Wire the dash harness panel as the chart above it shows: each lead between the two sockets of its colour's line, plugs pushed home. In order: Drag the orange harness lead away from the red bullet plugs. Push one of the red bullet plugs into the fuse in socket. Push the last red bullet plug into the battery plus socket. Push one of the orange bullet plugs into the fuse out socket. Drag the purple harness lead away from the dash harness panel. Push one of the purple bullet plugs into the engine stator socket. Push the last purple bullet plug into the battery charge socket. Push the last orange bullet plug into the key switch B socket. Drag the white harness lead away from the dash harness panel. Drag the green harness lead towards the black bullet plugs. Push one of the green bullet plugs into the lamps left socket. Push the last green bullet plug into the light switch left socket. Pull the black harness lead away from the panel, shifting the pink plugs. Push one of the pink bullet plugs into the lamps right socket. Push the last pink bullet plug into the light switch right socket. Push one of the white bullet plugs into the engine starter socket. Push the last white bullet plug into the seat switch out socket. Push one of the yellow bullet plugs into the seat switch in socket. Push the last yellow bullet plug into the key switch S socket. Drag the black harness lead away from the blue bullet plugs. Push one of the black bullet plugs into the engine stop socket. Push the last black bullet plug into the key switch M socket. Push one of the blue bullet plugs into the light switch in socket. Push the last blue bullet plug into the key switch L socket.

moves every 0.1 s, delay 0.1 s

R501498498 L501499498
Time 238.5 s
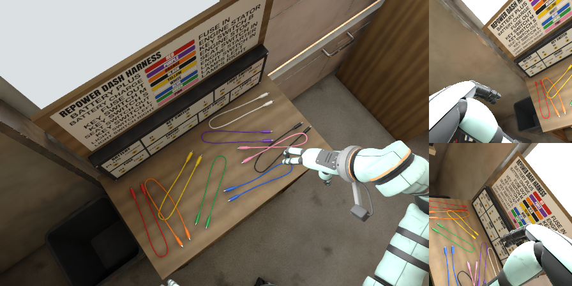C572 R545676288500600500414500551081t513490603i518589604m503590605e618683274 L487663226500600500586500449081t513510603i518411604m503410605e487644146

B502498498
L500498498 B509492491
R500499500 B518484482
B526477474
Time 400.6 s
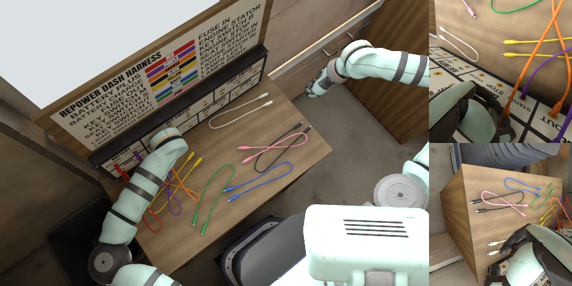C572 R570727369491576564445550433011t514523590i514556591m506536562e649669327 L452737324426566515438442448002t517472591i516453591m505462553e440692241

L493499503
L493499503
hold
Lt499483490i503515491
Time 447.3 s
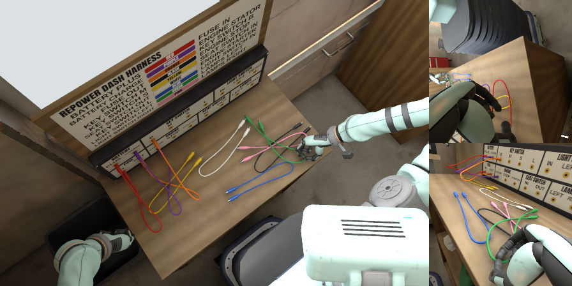C572 R569766319480584450411505544000t514532591i516543592m506537555e653680326 L430732260462580546409458498011t514477590i514444591m505464563e439674171

R502498499t502504498
R503498498t501497505i499504506m499500502
R504498498t500479513i497523514
R504497498t498466513i496535513m500499506
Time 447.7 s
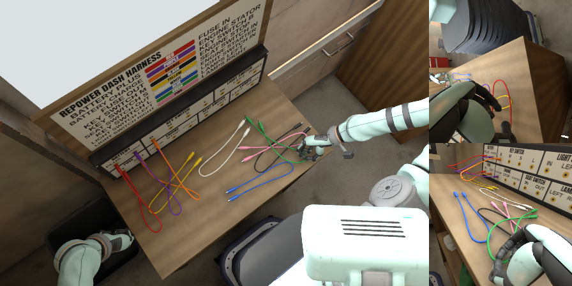C572 R570766319480584450411505544000t514532592i516544593m506537555e654680326 L430732260462580546409458498011t514477590i514444591m505464563e439674172

R503497498t500470508i498534506
R503500498t499481502i499530501m500500505
R503501499t499491499i499526497
R504501499t499495499i499519495
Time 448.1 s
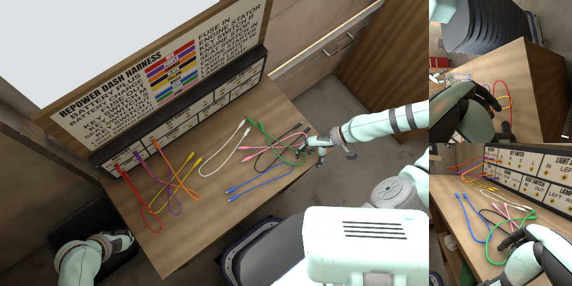C572 R571765318479584450411504544044t514500605i514575607m506536561e654679325 L430732259462580546409458498011t514477590i514444591m505464563e439674172

R504499498i499510496
R504497498t500499500i499502499
R504497498i499498501
R504498498i500494502
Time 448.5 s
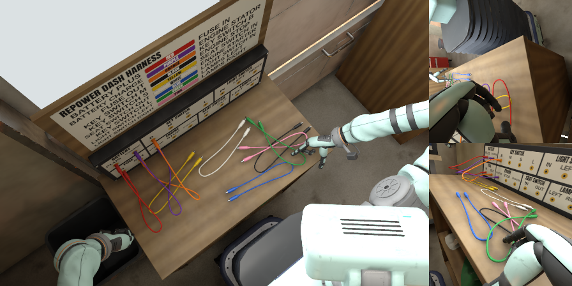C572 R572765318480584450411505544057t512495604i513591603m505537563e655678324 L430732260462580546409458498011t514477590i514444591m505464563e439674172

R504498498i500494502
R504497498
R504497498
R503498498
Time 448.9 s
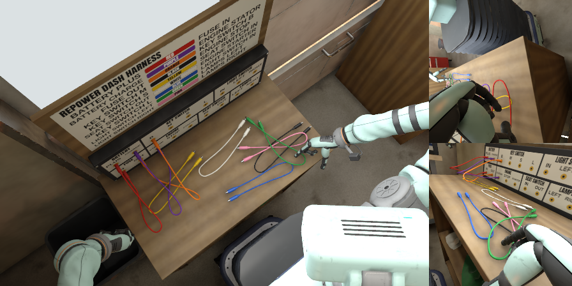C572 R573765317480584450411505544053t512495605i512585605m505537563e655676323 L430732260462580546409458498011t514477590i514444591m505464563e439674172

R502497498
R501496499
R500496500
R499495500
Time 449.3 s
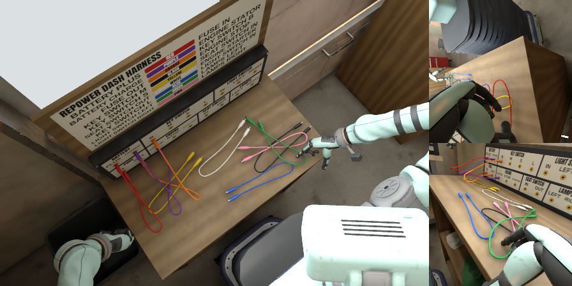C572 R574764316480584450411505544053t512495605i512584605m505537563e656675323 L430732260462580546409458498011t514477590i514444591m505464563e439674172

R499493501
R498492501
R498491501
R498490501
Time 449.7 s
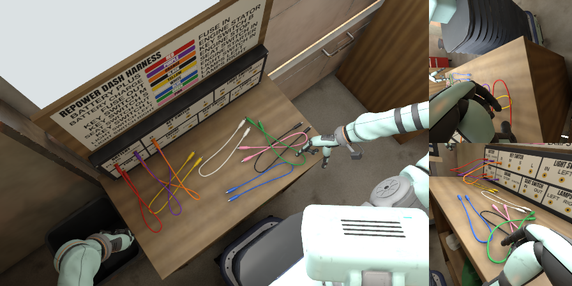C572 R573761317480584450411505544053t512495605i512584605m505537563e655674322 L430732260462580546409458498011t514477590i514444591m505464563e439674172

R499489500
R500487499
R500486499
R501487499
